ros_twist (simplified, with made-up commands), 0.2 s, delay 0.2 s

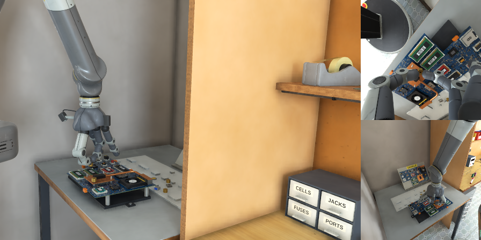R 419 -87 93, 1 0 -100, 99 14 1, 6, tips 0 -16 158, 30 115 164, 0 13 161, -30 114 166. Base. Camera -464 -777 437, 90 40 -18, 41 -91 4

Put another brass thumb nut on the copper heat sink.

twist: {linear: {x: -0.006, y: -0.002, z: -0.001}, angular: {x: 0.00, y: 0.00, z: 0.05}}
gripper: {position: 0.000}
thumb: {thumb_x: 0.000, thumb_y: 0.000, thumb_z: 0.000}
index: {index_x: 0.000, index_y: 0.000, index_z: 0.000}
middle: {middle_x: 0.000, middle_y: 0.000, middle_z: 0.000}
ring: {ring_x: 0.000, ring_y: 0.000, ring_z: 0.000}
cmd_vel: {linear: {x: 0.000, y: 0.000}, angular: {z: 0.00}}
